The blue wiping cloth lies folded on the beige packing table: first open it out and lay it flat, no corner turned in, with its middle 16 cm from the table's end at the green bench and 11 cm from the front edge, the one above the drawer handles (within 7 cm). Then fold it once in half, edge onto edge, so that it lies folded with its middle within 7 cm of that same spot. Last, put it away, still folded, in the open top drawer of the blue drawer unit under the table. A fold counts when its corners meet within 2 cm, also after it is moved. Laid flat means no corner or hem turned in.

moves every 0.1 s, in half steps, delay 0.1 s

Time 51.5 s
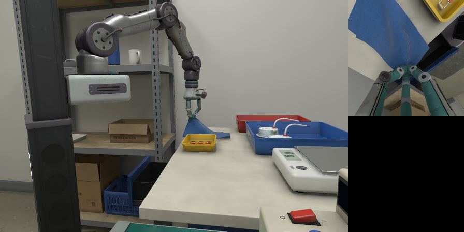C508 R521539509500600500400500499000t500496623i504502625m492505625e493440485

R510552540
R506550528
R502542510
R502524498
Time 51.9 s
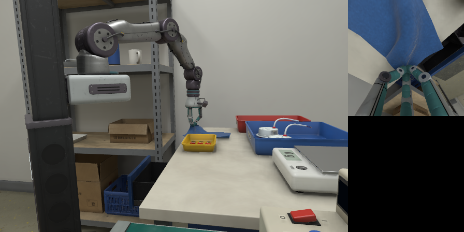C508 R523548515499600499400499499000t500496623i504502625m492505625e494450488

hold
hold
R498498498
Ri466480460m537479459
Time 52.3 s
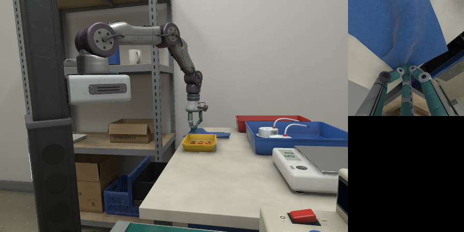C508 R524551515500600500400500500000t500496623i504502625m492505625e494453488

Rt500519485i475485473m528484473
R500498498t500497497i497499492m506496492
Rt500480500i516509498m488507498
Rt500479501i520511499m485509499
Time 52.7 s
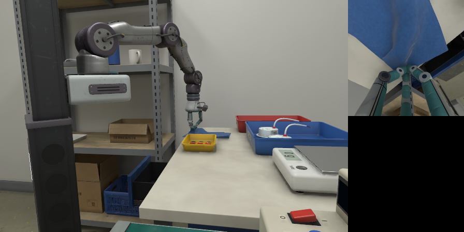C508 R523551516500600500400500500000t500496622i504502624m491505624e494453488

Rt500478502i522513501m483510501
Rt500491501i511506501m491505501
Rt500498501i503502501m497502501
Rt500501500m501500500
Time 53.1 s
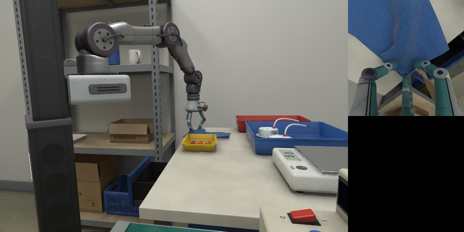C508 R523551516500600500400500500041t500473623i524514622m477513623e494453488

hold
hold
R500482496
R500468494
R500462492
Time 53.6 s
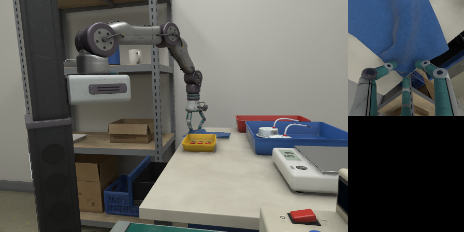C508 R523550516500600500400500500039t500474623i523513623m477513623e494452488

R500468492
R500480496
R500492498
hold
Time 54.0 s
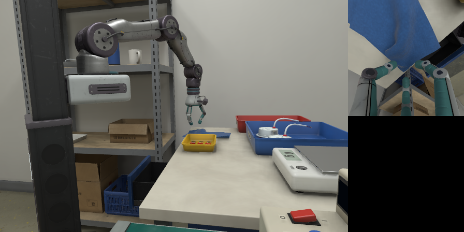C508 R523544515500600500400500500039t500474623i523513623m477513623e493447487

hold
R500506500500510500500t500498500i502501500m498501500
R500512506500518500500
R502520510500526500500
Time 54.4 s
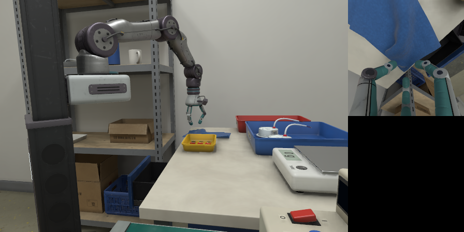C508 R524545515500600500400500504041t500473623i523513623m477513623e494447487

R502526510500528500500
R502530508500524500500
R500530504500514500500
R500528500502506500500
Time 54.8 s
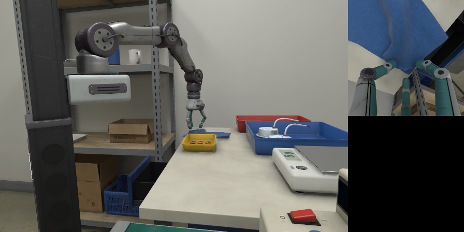C508 R524551517499600499402500521043t500472623i525514623m475514623e494455489

R500524498
R500514498
R498506498500500500500
R498500498
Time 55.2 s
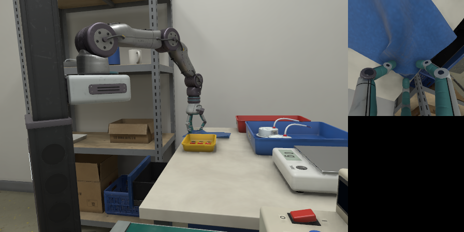C508 R524554518500600500403500522043t500472623i524514623m475514623e494458489

hold
Rt500505500i496497500m504498500
hold
Rt500505500
Rt500505500i495497500m504498500
Rt500505500m504498500
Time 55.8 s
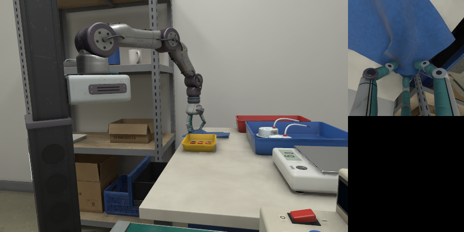C508 R524554518500600500403500522036t500476623i521512623m479512623e494458489

Rt500505500i496497500m504498500
Rt500505500i495497500m504498500
Rt500505500m504498500
Rt500505500i495497500m504498500
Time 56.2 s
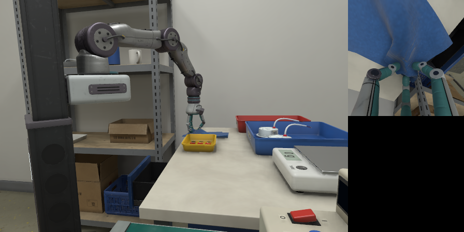C508 R524554518500600500403500522026t500481623i517510623m482510623e494458489

Rt500505500i495497500m504498500
Rt500505500i495497500m504498500
Rt500505500i495497500m504498500
Rt500505500i495497500m504498500
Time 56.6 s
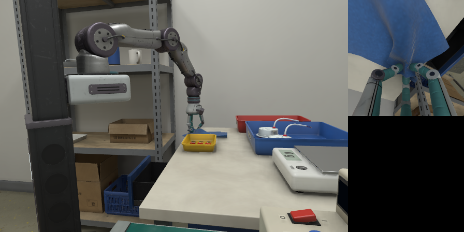C508 R524554517500600500403500522015t500487623i512507624m486508623e494458489

R500500498t500505500i494497500m505497500
Rt500506500i494497499m505497500
Rt500506500i493496499m505497500
Rt500507499i497498498m507496499
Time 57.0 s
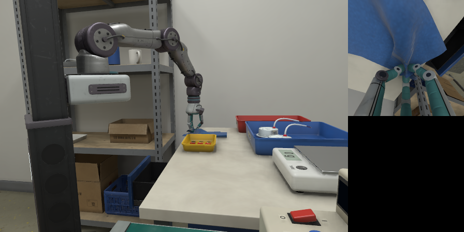C508 R524554517500600500403500522008t500492624i509505625m489506624e494457489

Rt500504498i495497497m505497498
Rt500516491i479488486m520489487
Rt500526481i467481471m532482472
Rt500531474i461478458m537479460
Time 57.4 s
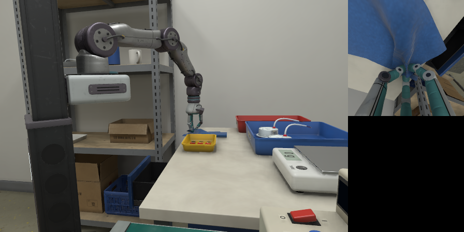C508 R524554518500600500403500522004t500494624i509505625m491505624e494457489

hold
hold
Rm533481462
R500492496m532481463
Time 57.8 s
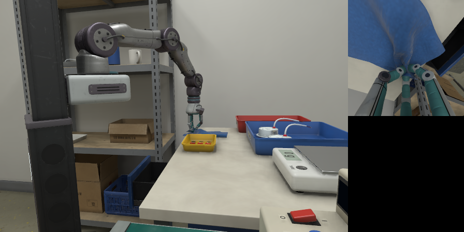C508 R524554517500600500403500522000t500495623i508504624m495503623e494457489

R500470492
R498448486
R498432478
R496432474
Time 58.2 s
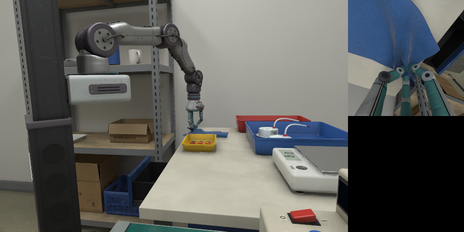C508 R524549516500600500403500522000t500495623i508504624m495503622e494452488

R496440474
R496456478
R498476486
R500492494
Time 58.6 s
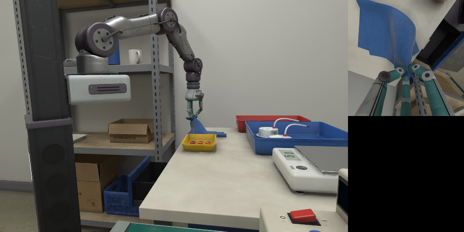C508 R523537512500600500403500522000t500495623i508504624m495503622e493440485

hold
hold
hold
R500494498t500528478i464479463m530482467
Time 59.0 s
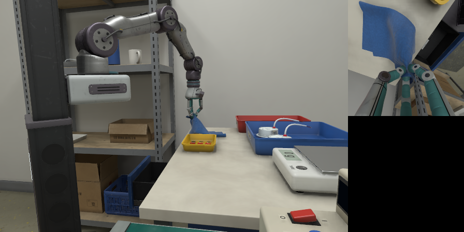C508 R523536511500600500403500522000t500495623i508504624m495503622e493439484

R500488498t500523484i469482473m525485477
R500486498t500517489i476486482m519489485
R500486498t500513493i480489487m514492490
R500486498t500511495i483490490m511494493
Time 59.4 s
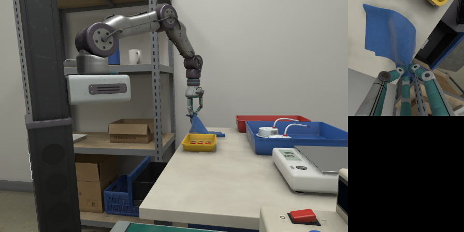C508 R523534511500600500403500522000t500495623i508505625m495503623e492438484

R500484498t500509496i486492492m509495495
R498486498t500508496i487493493m507496495
R498490498t500507496i489494494m506496496
R500494498t500506497m506497497
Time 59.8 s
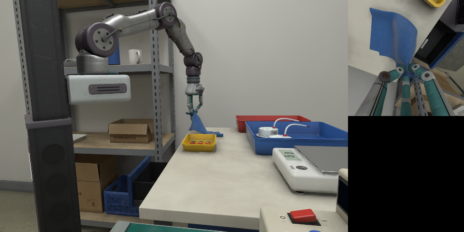C508 R523532511500600500403500522002t500494624i508505625m493504623e492436484

Ri490494495m505497497
Ri491495495
Rt500506497m505497497
Rm504497498
Rt500505498i492495496
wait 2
R500500500
R502508512
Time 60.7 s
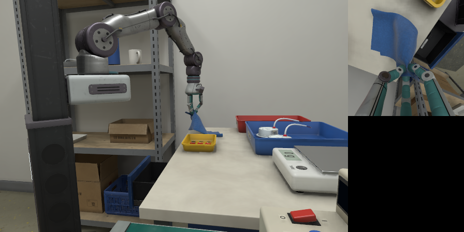C508 R523531511500600500403500522003t500494624i509505626m493504624e492436483

R504520528
R504528538
R506530542
R508530542m504498498
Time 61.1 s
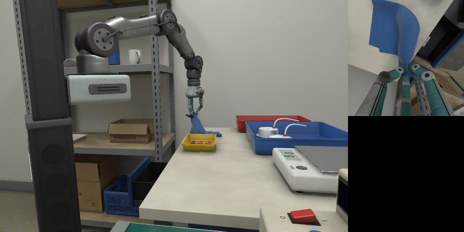C508 R524536518499600499403500522003t500494624i509505626m493504624e492442487

R508528542
R506526538
R504522532
R502512518
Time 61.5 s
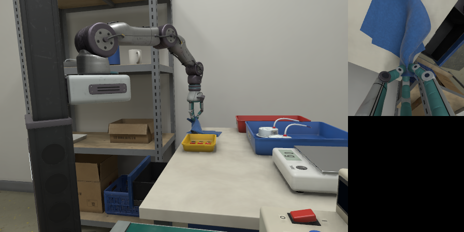C508 R526542527499600499403500522003t500494624i509505626m493504624e492456492

hold
hold
hold
Rt500504498i493496496
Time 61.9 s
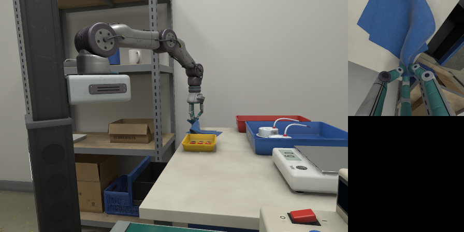C508 R526542528500600500403500522003t500494624i509505626m493504624e492458492

Rt500502498i495497496m502499498
Rt500499498i498499497m501500499
Rt500498499i499499498m500500499
Ri498499498
hold
Rt500499500i497498498
hold
